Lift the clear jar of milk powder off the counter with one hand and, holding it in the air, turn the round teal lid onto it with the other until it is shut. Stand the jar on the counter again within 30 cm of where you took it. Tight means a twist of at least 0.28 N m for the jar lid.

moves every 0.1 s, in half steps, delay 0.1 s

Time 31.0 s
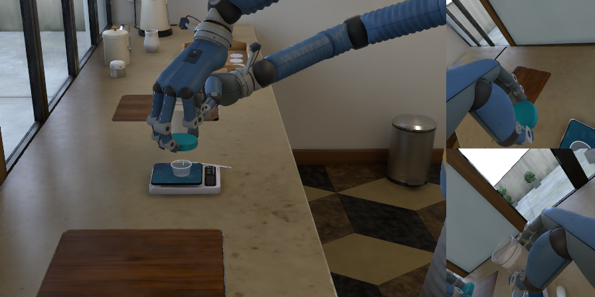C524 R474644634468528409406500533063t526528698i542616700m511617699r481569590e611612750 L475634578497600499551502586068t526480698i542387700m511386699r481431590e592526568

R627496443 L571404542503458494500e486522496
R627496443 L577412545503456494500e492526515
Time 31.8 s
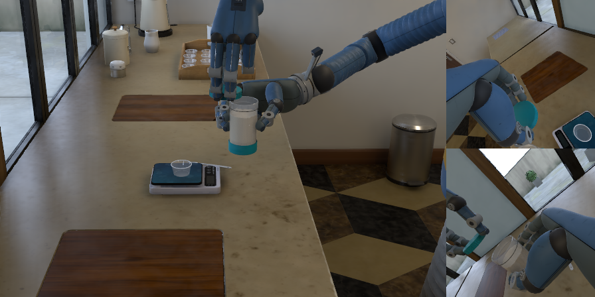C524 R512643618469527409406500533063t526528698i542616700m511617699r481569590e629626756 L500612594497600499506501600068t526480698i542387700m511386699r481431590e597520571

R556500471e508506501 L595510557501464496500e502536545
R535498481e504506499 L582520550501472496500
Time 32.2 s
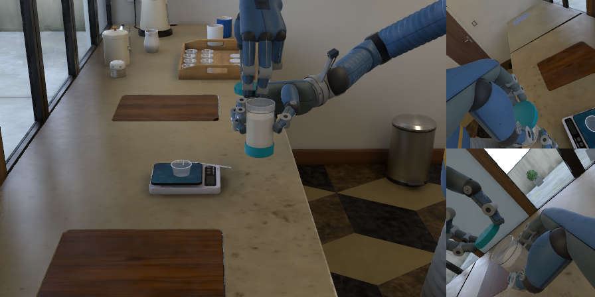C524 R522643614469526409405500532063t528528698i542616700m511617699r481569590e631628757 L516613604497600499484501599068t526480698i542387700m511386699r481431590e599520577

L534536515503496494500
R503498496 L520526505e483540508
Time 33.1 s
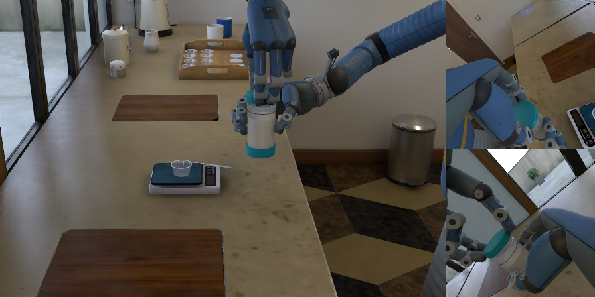C524 R523643613471526408405500531063t528528698i542616700m511617699r481569590e631628757 L522619609500600500480500598068t526480698i542387700m511386699r481431590e599521578

R503498496
hold
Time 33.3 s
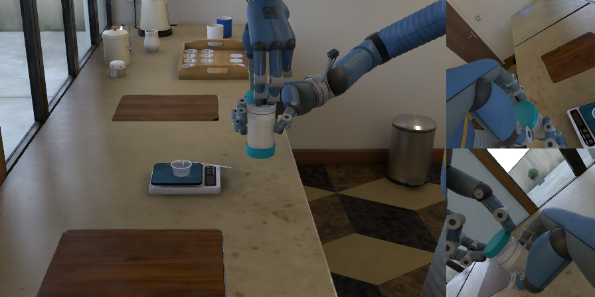C524 R523643613471526408405500531063t527528698i542616699m511617699r481569590e631628757 L522619609500600500480500598068t526480698i542387700m511386699r481431590e599521578

hold
R503496496 L513498494503500510500
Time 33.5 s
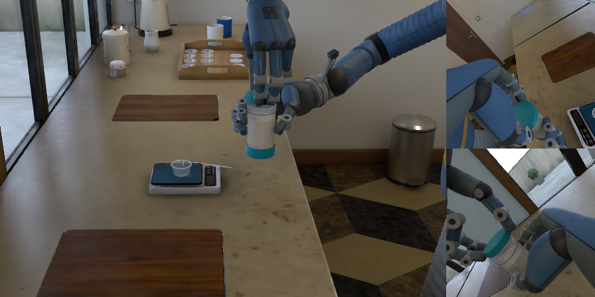C524 R523643613471526408405500531063t527528698i542616699m511617699r481569590e631628757 L522619609500600500480500598068t526480698i542387700m511386699r481431590e599521578

L523500491508500517500
L527504492509500521500
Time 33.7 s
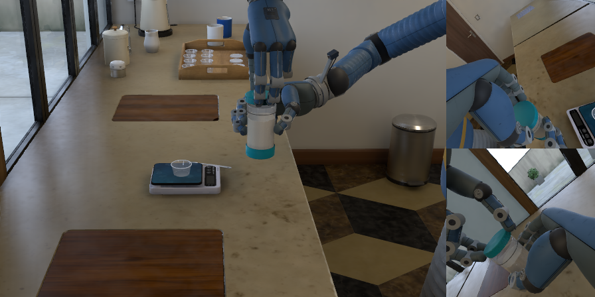C524 R523643613471526408405501531063t527528698i542616699m511617699r481569590e631628756 L523620609498600500480499598068t526480698i542387700m511386699r481431590e600520578

L521506491507500519500
L511504495505500511500
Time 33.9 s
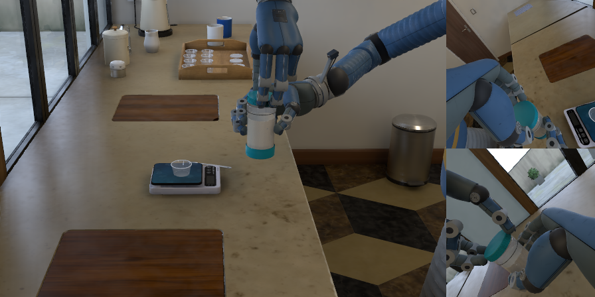C524 R523643613471526408405500530063t527528698i542616699m511617699r481569590e631628756 L524621608490599504481495598068t526480698i542387700m511386699r481431590e603513575

L498502498501500504500
L494500501
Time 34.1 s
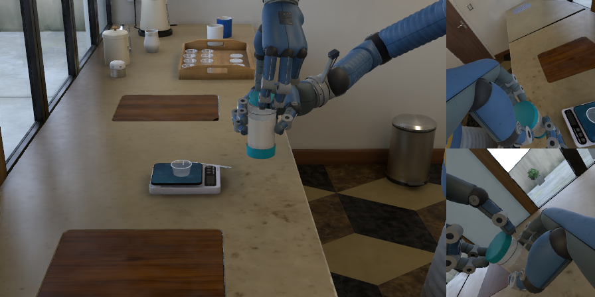C524 R523643613471526408405500530063t527528698i542616699m511617699r481569590e631628756 L525621608487599505481493598068t526480698i542387700m511386699r481431590e605509574

L492498501
L498500500
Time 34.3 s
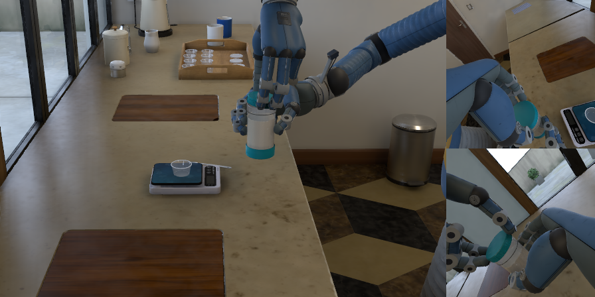C524 R523643613471526408405501531063t527528698i542616699m511617699r481569590e631628756 L524621609487599505481493598068t526480698i542387700m511386699r481431590e605510574

L500500498499500496500e477536505
L498502498497500492500
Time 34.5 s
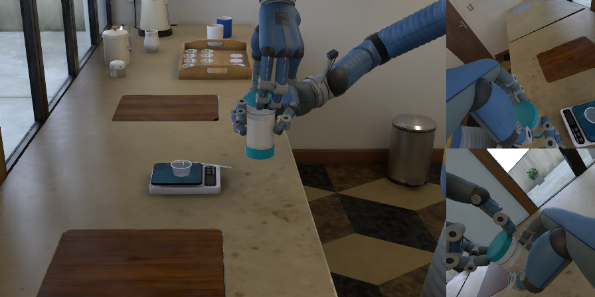C524 R523643613471526408405501531063t527528698i542616699m511617699r481569590e631628756 L523622609487599504481493598068t526480698i542387700m511386699r481431590e604511575

L496504499496500485500
L494506501495500481500
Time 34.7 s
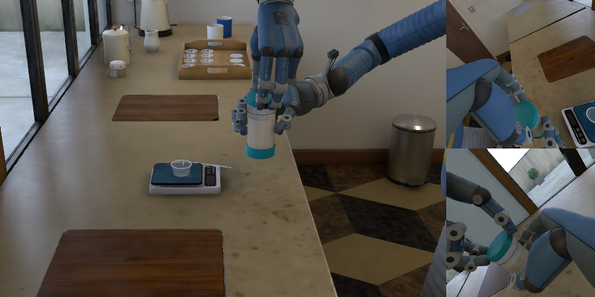C524 R523643613471526408405501531063t527528698i542616699m511617699r481569590e631628756 L523622609489599503481495598068t526480698i542387700m511386699r481431590e603512575

L496508501495500479500
L500512498
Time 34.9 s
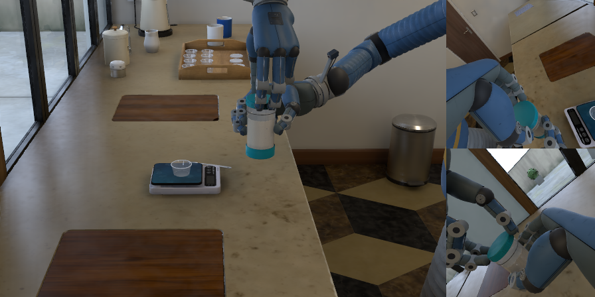C524 R523643613471526408405501531063t527528698i541616699m511617699r481569590e631628756 L523623609497600501480498598068t526480698i542387700m511386699r481431590e600517576

L505514497499500494500
hold
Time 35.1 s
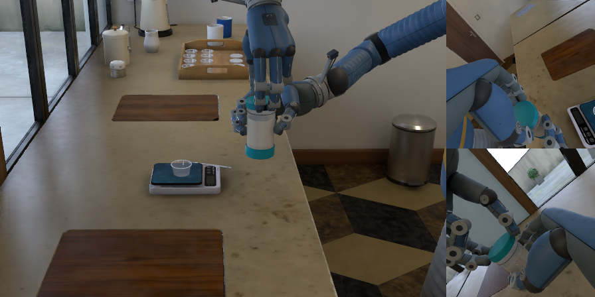C524 R523643613471526408405501531063t527528698i542616699m511617699r481569590e631628756 L523624609502600500480500598068t526480698i542387700m511386699r481431590e598523578

Rt502536493i499482497m500482495
hold
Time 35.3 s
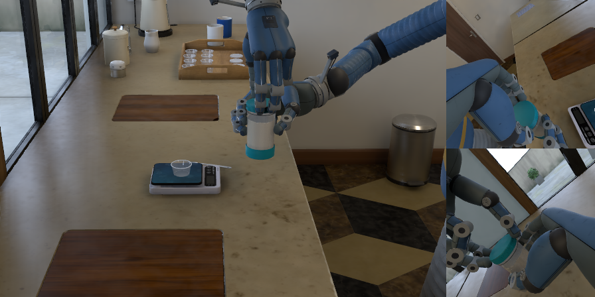C524 R523643613471527408405501531063t526528698i541616699m511617699r481569590e631628756 L523625609502600500480500598068t526480698i542387700m511385699r481431590e598523578

hold
hold
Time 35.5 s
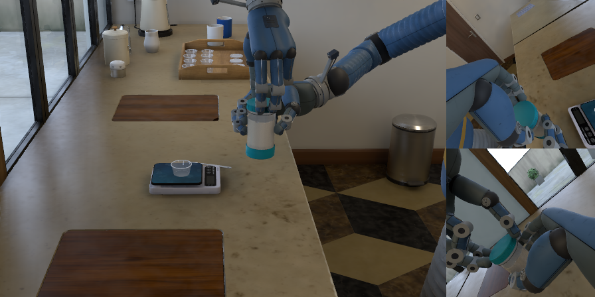C524 R523643613471526408405501531063t526528698i542616700m511617700r481569590e631628756 L523625609501600500480500598068t526480698i542387700m511385700r481431590e598523578

hold
hold
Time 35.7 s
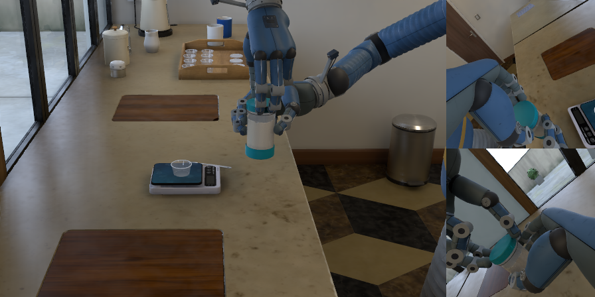C524 R523643613471526408405501531063t526528698i542616700m511617700r481569590e631628756 L523625609501600500480500598068t526480698i542387700m511385700r481431590e598523578

hold
R503494496500498500500 L502498498500514500500
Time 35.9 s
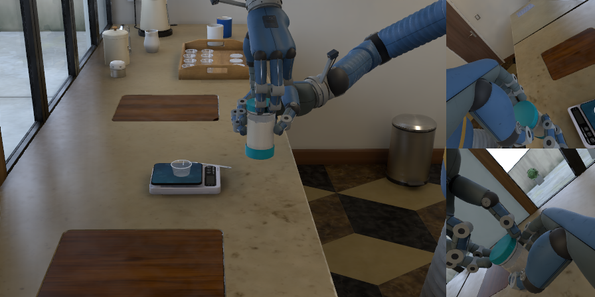C524 R523643613471526408405501531063t526528698i542616700m511617700r481569590e631628756 L523625609501600500480500598068t526480698i542387700m511385700r481431590e598523578

R502494498500496500500 L502500498500530500500e496498487
R500494498500492502500 L500498498500548500500e496482471
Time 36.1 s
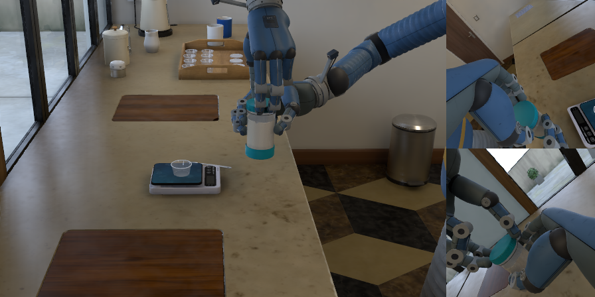C524 R523643613471526408405501530063t526528698i542616700m511617700r481569590e631628756 L523625609501600500484500599068t526480698i542387700m511385699r481431590e598523578

R500494498502490502500 L500500498500560500500e490476452
R498494498502488502500 L498498498500570500500e492468442
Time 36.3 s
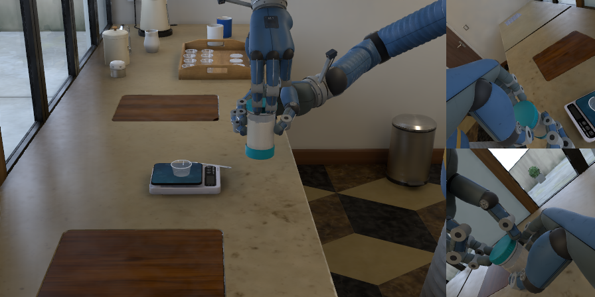C524 R523643613473526407404501528063t526528698i542616700m511617700r481569590e631627757 L523625609501600499498501600068t526480698i542387700m511385699r481431590e599520576

R498494498502488500500 L498498500500576500500
R500494500502488500500 L498498502502578500500e506458442
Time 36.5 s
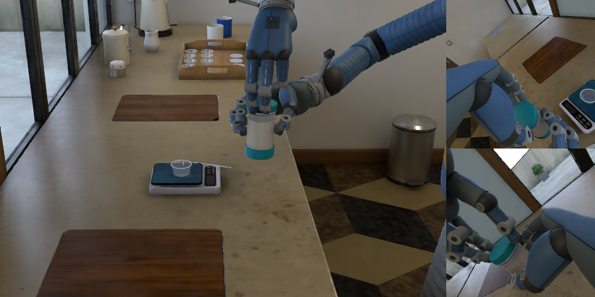C524 R523643613476526406403501525063t526528698i542616700m511617700r481569590e630625757 L522625608501600499519501598068t526480698i542387700m511385699r481431590e599515571

R500494500500488500500 L500498502502580498500
R500494500502488502500 L500498502500580498500e507464436
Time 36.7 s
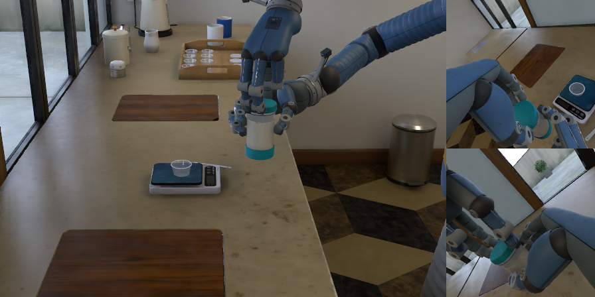C524 R522643613480526406402501521063t526528698i542616700m511617700r481569590e629623758 L522625609501600498542501591068t526480698i542387700m511385699r481431590e600510565

R500494498502488502500 L500498502500580500500
R500494498502488502500 L500496502500578500500e502472428
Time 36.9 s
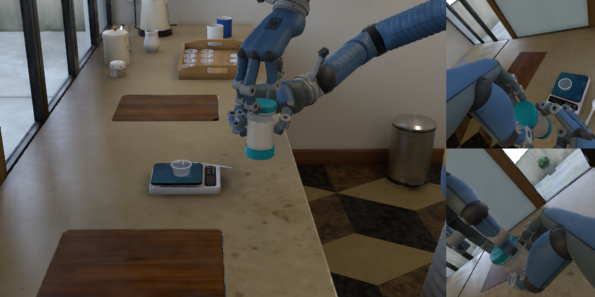C524 R522643613483526405402501518063t526528698i542616700m511617700r481569590e629621759 L521625609501600498562501578068t526480698i542387700m511386699r481431590e602506560

R500494498502488500500 L502498502502578500500e505472432
R500494498500488500500 L502498502502578498500
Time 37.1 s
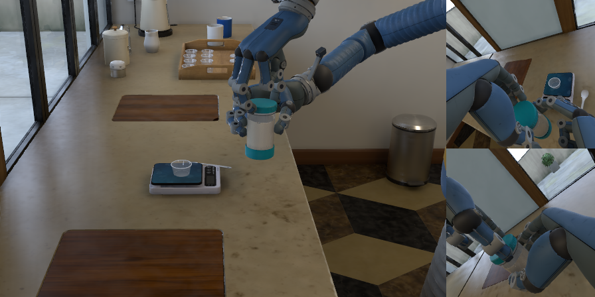C524 R522644613486526405401501515063t526528698i542616700m511618700r481569590e627619760 L521625609501600497575501566068t526480698i542387700m511386699r481431590e603502554

R500494500502488502500 L501498504502580498500
R500494500502488502500 L501498504502580498500
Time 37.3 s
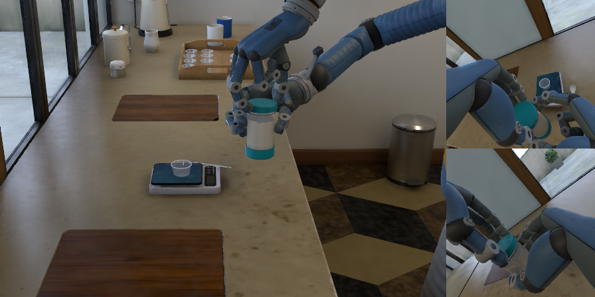C524 R522643613489526404401501511063t526528698i542616700m511618700r481569590e626617760 L521625610500600497589501546068t526480698i542387700m511386699r481431590e604499548

R498494498502488502500 L504498503502580500500e487508405
R498494498502488502500 L504498503502578500500
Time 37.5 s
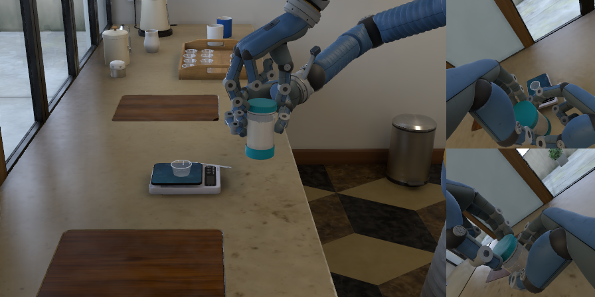C524 R522643613494526404400501507063t526528698i542616700m511618700r481569590e625614761 L521625611500600496598500518068t526480698i542388700m511386699r481431590e605497541

R499494496502488502500 L504498503502578500500
R498494498502488500500 L504498503502578498500e472544395
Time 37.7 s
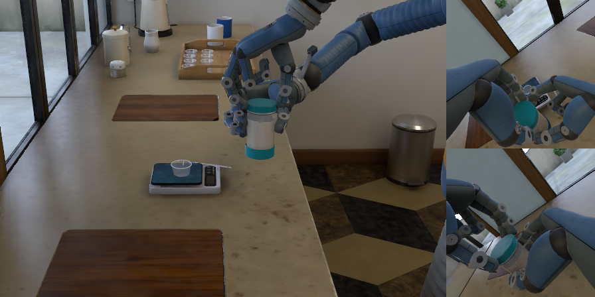C524 R522643613497526403400500503063t526528698i542616700m511618700r481569590e624612761 L521625611499600496600500494068t526480698i542388700m511386699r481431590e604497532

R500496498502488500500 L504498503502578498500
R500496498502490500500 L504498501504574499500
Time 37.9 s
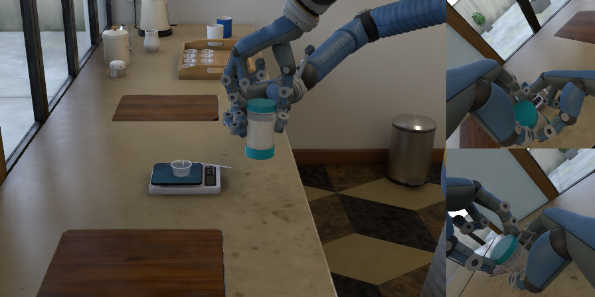C524 R522643613501526403400500499063t525528698i542616700m511618700r481569590e622610761 L521625612499600496596500471068t526480698i542388700m511386699r481431590e603499524

R500496498502490502500 L504498501504568501500
R500494498502492500500 L504498499504562501500e462586412
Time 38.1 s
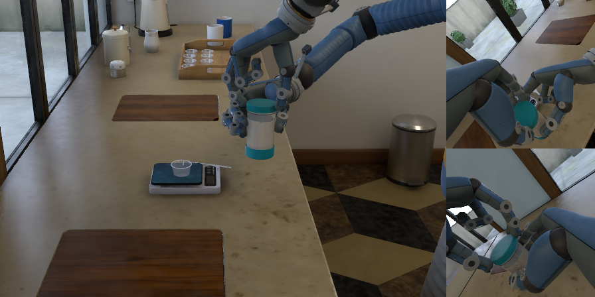C524 R522643613503526404400500497063t525528698i542616700m511618700r481569590e621607761 L521625612499600496589499455068t526480698i542388700m511386699r481431590e601503516

R500494498502492500500 L504496499504560499500
R501496496502490500500 L504498499504558499500
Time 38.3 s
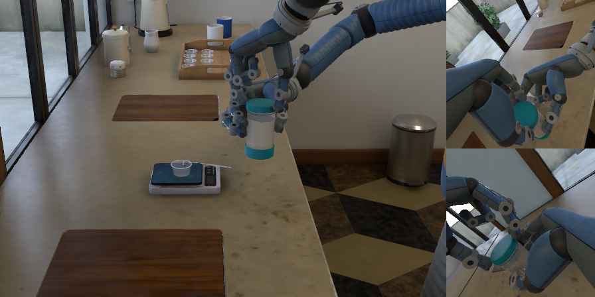C524 R522643613506526404400500494063t525528698i542616700m511618700r481569590e619606760 L522625612498600496576499435068t526480698i542388700m511386699r481431590e599507509

R501496496502490500500 L502498498504560499500
R501496496502490500500 L504500499502562498500
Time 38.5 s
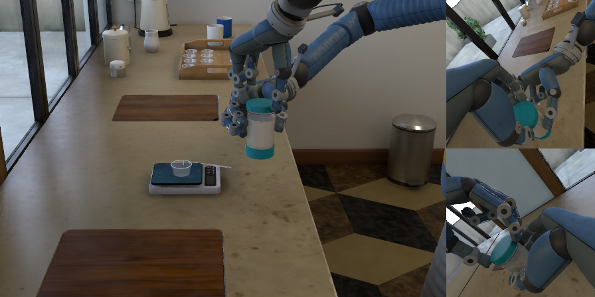C524 R522643613509526404400500491063t525528698i542616700m511618700r481569590e618604760 L522625612497600496563499423068t526480698i542388700m511386699r481431590e596515502

R500496498500490500500t505536492i498481496m499481494 L506498501502564498500e453640461
R501496496500490502500 L506498501503568496500
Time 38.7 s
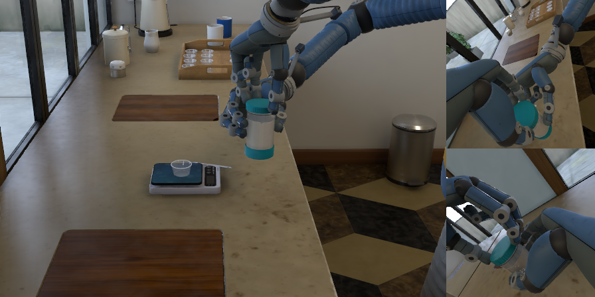C524 R521643613511526404401501488063t525528698i542616700m511618700r481569590e617601760 L522625612497600496548498412068t527481698i542388700m511386699r481431590e593524497

R501496496502488502500 L508498499503572496500
R501496496502488502500 L508498497503576496500
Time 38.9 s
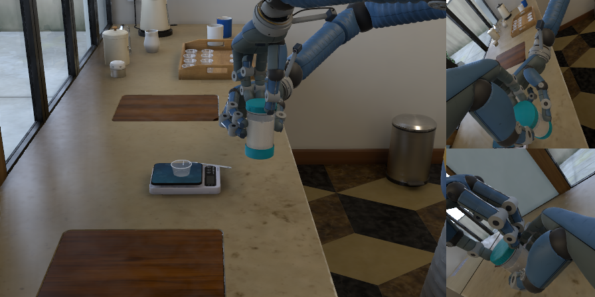C524 R521643613514526404401500485063t526528698i542616700m511617700r481569590e615600759 L522625612496600496529498404068t527481698i542388700m511386699r481431590e590534494

R501496496502488500500 L508498497503580496500
R503496496502488500500 L510498499503580496500e456590573
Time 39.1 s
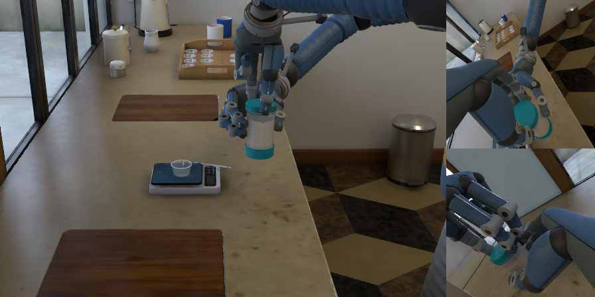C524 R521643612518526405402500482063t526528698i542616700m511617700r481569590e614599758 L523625612496600497507498400068t527480698i542387700m511386699r481431590e587543494

R500496498502488500500 L510500499503580496500e457578591
R501494496502486500500 L510498499501580496500e461562610
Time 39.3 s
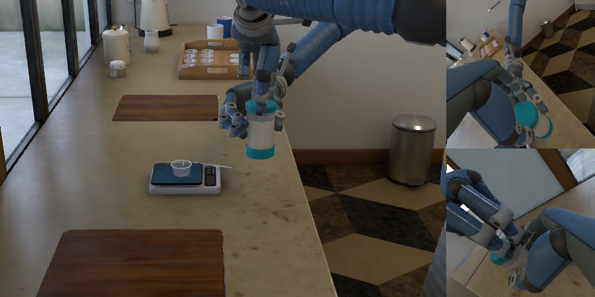C524 R521643612521527406402500478063t527528698i542616700m511617700r481569590e612597757 L523625612496600499483498402068t527481698i542387700m511386700r481431590e584550498

R501496496500488500500 L510500497498580498500e465546624
R501494494500488502500 L510498497498578498500
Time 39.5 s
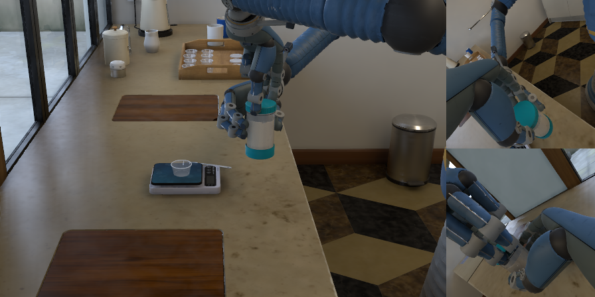C524 R521643613525527407403501475063t527528698i542616700m511617700r481569590e610595756 L523625612496600501460499408068t528481698i542387700m511386700r481431590e581555504

R503494494502488502500 L510498497496574497500t499462493m499516495
R503494494502490502500t502537492 L510498497496564497500
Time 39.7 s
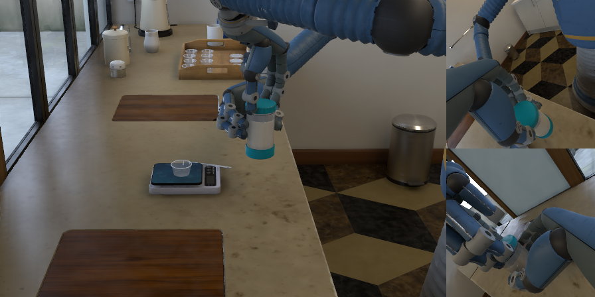C524 R521643613527526407404500472063t527528698i542616700m511617699r481569590e609594755 L524625612496600502441499420068t530481698i542387700m511387699r481431590e579557513

R503494494502490502500 L510498497496554499500
L510498497496536499500
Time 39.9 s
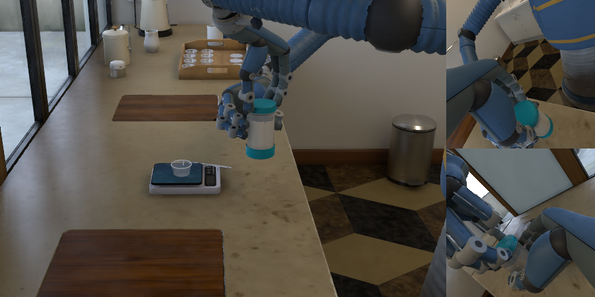C524 R521643612530527408405500469063t527527698i542616700m511617699r481569590e608593754 L524625612497600502427499432067t530480698i542387700m510387700r481431590e578558522

R503494496 Lt495463494i499518496
hold
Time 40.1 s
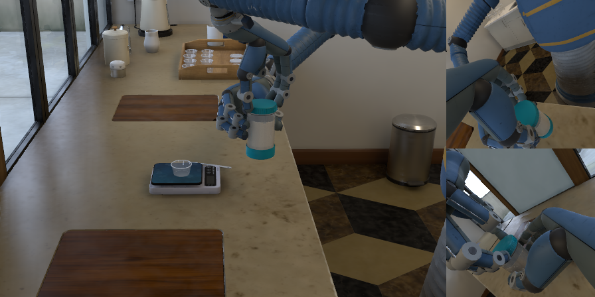C524 R521644612530527409405500468063t527527698i542615700m511616699r481569590e607593754 L524625612497600502421499438067t533480698i541386700m510387700r481431590e577558527

R503494496500496500500 Lt491463493
Rt500538492i498483497m500484497
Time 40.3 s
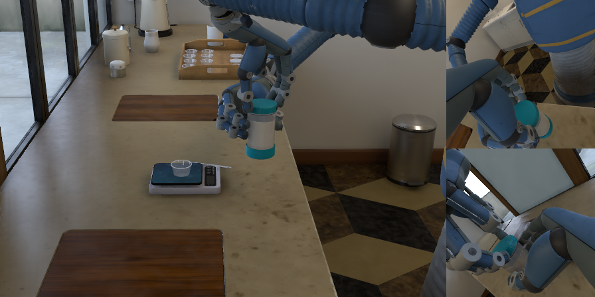C524 R521643612530527409405500469063t527527698i542615700m511616698r481569590e607593754 L524625612498600501421499439067t533480698i542386700m510387700r481431590e577558528

Lt495465495i499517497m500514496
L504498499500504500500t495483498i499508498m500507498
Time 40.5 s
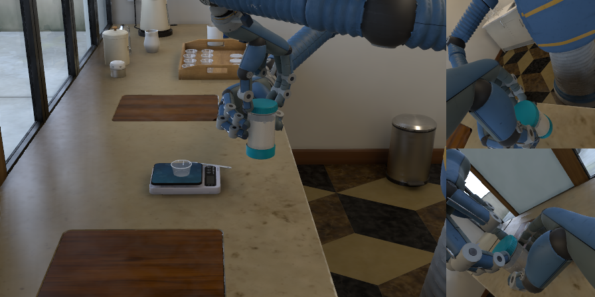C524 R521643612530527408405500469063t527526698i542615700m511615699r481569590e607593754 L524625612498600501421498439067t532480698i542386700m510387700r481431590e577558529

L505498497500500500500t500501500i499500500m500501500
L506498497500498500500t500502500i500499500m500499500
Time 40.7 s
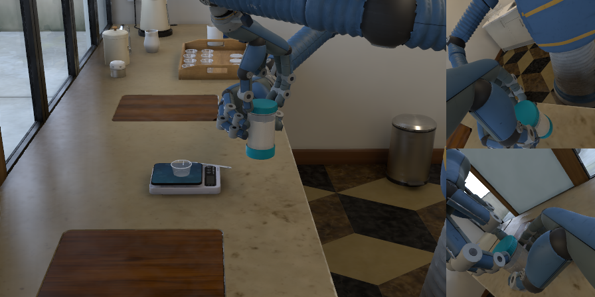C524 R521643612530527408405500469063t527526698i541615700m511616699r481569590e607593754 L524625612498600500421498439068t533481698i542386700m510387700r481431590e577558529

Lt499502500i500497500m500497500
Lt499503500i501496500m500496500
